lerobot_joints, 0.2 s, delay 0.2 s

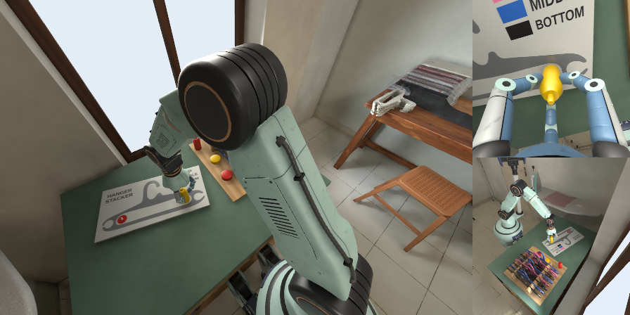R joints -15 23 107 -4 39 169, 437 125 65, 1 0 -100, -88 -48 -1, 31, tips 0 -23 146, 20 12 146, -21 11 147. Torso joints 182. Base. Camera 40 163 668, 52 -40 -75, -61 -80 0
{"j1.pos": -15.2, "j2.pos": 23.2, "j3.pos": 106.6, "j4.pos": -4.2, "j5.pos": 39.4, "j6.pos": 169.3, "grip.pos": 22, "thumb_x.pos": 0.0, "thumb_y.pos": -23.5, "thumb_z.pos": 146.1, "index_x.pos": 20.1, "index_y.pos": 11.8, "index_z.pos": 146.1, "middle_x.pos": -20.7, "middle_y.pos": 11.4, "middle_z.pos": 146.6, "t1.pos": 181.8, "forward.pos": 0.0, "left.pos": 0.0, "turn_left.pos": 0.0}

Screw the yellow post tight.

{"j1.pos": -15.1, "j2.pos": 23.2, "j3.pos": 106.4, "j4.pos": -4.1, "j5.pos": 39.6, "j6.pos": 161.9, "grip.pos": 28, "thumb_x.pos": 0.0, "thumb_y.pos": -28.3, "thumb_z.pos": 146.4, "index_x.pos": 24.5, "index_y.pos": 14.8, "index_z.pos": 146.4, "middle_x.pos": -25.1, "middle_y.pos": 13.8, "middle_z.pos": 147.1, "t1.pos": 181.8, "forward.pos": 0.0, "left.pos": 0.0, "turn_left.pos": 0.0}
